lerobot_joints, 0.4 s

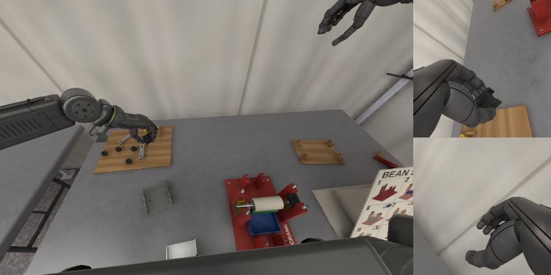R joints 111 71 -70 92 95 -75 4, 532 -361 1227, 28 10 -96, 90 33 29, 35, tips 12 15 104, 18 63 105, 3 63 105, -11 64 102, -23 65 92. L joints 104 64 -106 117 102 -48 -15, 462 171 950, 0 1 -100, -45 89 0, 21, tips 13 -24 104, 17 -57 105, 4 -57 104, -11 -56 102, -23 -55 92. Torso joints 669. Base. Camera 130 -8 1334, 64 -6 -77, -9 -100 0
{"right_j1.pos": 110.5, "right_j2.pos": 71.3, "right_j3.pos": -70.0, "right_j4.pos": 92.2, "right_j5.pos": 95.3, "right_j6.pos": -74.9, "right_j7.pos": 4.3, "right_grip.pos": 43, "right_thumb_x.pos": 12.4, "right_thumb_y.pos": 15.3, "right_thumb_z.pos": 104.3, "right_index_x.pos": 17.6, "right_index_y.pos": 63.0, "right_index_z.pos": 105.3, "right_middle_x.pos": 3.4, "right_middle_y.pos": 62.8, "right_middle_z.pos": 105.1, "right_ring_x.pos": -10.6, "right_ring_y.pos": 63.6, "right_ring_z.pos": 102.5, "right_little_x.pos": -23.2, "right_little_y.pos": 65.2, "right_little_z.pos": 91.9, "left_j1.pos": 103.6, "left_j2.pos": 64.1, "left_j3.pos": -106.2, "left_j4.pos": 117.4, "left_j5.pos": 101.9, "left_j6.pos": -47.8, "left_j7.pos": -14.9, "left_grip.pos": 26, "left_thumb_x.pos": 12.7, "left_thumb_y.pos": -23.7, "left_thumb_z.pos": 104.2, "left_index_x.pos": 17.1, "left_index_y.pos": -57.5, "left_index_z.pos": 105.3, "left_middle_x.pos": 3.7, "left_middle_y.pos": -56.8, "left_middle_z.pos": 104.4, "left_ring_x.pos": -10.8, "left_ring_y.pos": -55.7, "left_ring_z.pos": 102.0, "left_little_x.pos": -23.2, "left_little_y.pos": -54.6, "left_little_z.pos": 91.8, "t1.pos": 668.7, "forward.pos": 0.0, "left.pos": 0.0, "turn_left.pos": 0.0}

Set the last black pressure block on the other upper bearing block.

{"right_j1.pos": 110.6, "right_j2.pos": 71.3, "right_j3.pos": -70.0, "right_j4.pos": 92.1, "right_j5.pos": 95.3, "right_j6.pos": -74.9, "right_j7.pos": 4.2, "right_grip.pos": 44, "right_thumb_x.pos": 12.0, "right_thumb_y.pos": 15.4, "right_thumb_z.pos": 104.5, "right_index_x.pos": 17.7, "right_index_y.pos": 62.5, "right_index_z.pos": 105.3, "right_middle_x.pos": 3.3, "right_middle_y.pos": 62.9, "right_middle_z.pos": 105.1, "right_ring_x.pos": -10.5, "right_ring_y.pos": 64.3, "right_ring_z.pos": 102.5, "right_little_x.pos": -23.1, "right_little_y.pos": 65.4, "right_little_z.pos": 91.9, "left_j1.pos": 104.6, "left_j2.pos": 52.6, "left_j3.pos": -104.6, "left_j4.pos": 128.6, "left_j5.pos": 94.4, "left_j6.pos": -45.3, "left_j7.pos": 0.7, "left_grip.pos": 8, "left_thumb_x.pos": 12.7, "left_thumb_y.pos": -36.8, "left_thumb_z.pos": 100.7, "left_index_x.pos": 17.6, "left_index_y.pos": -49.9, "left_index_z.pos": 103.1, "left_middle_x.pos": 3.9, "left_middle_y.pos": -52.8, "left_middle_z.pos": 102.9, "left_ring_x.pos": -10.6, "left_ring_y.pos": -53.5, "left_ring_z.pos": 101.4, "left_little_x.pos": -23.1, "left_little_y.pos": -54.8, "left_little_z.pos": 91.8, "t1.pos": 668.4, "forward.pos": 0.0, "left.pos": 0.0, "turn_left.pos": 0.0}
